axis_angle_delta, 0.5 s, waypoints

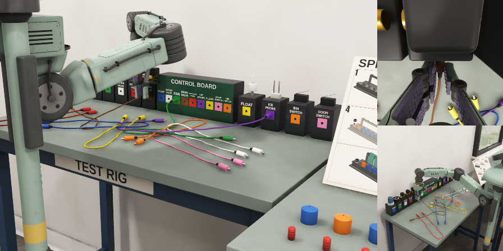R 767 261 63, 6 1 -100, 13 -99 0, 11. Base. Camera -339 -953 394, 72 65 -26, 67 -74 1

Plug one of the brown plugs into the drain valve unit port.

position: 0.6 0.1 0.0; rotation: 0.16 -0.99 0.02 0.8; gripper: 0.0
